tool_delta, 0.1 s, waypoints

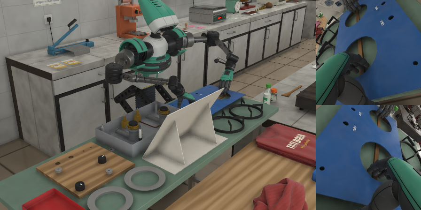R 155 849 1881, 0 100 0, 80 0 60, 84, tips 15 -3 124, 21 96 126, 4 97 125, -12 97 122, -28 97 106. L 426 849 2195, 1 100 0, 47 0 88, 84, tips 15 3 125, 21 -96 125, 4 -97 125, -12 -97 122, -28 -98 106. Base. Camera 872, 0 40 92, 100 0 0

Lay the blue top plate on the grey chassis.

R500500500500500502497t500503500i500498500m500497500r500497500l500498501 L500500499501500499498t500498500i500503500m500503500r500503500l500501501 B500500500
